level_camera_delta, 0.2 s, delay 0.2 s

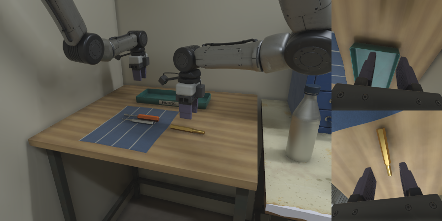R 66 299 702, 0 100 0, 43 0 90, 46. L -132 274 1085, 0 100 0, 36 0 93, 40. Base. Camera 372, -1 38 92, 100 3 0

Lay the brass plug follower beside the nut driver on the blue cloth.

R499523500500500500500 L500500500
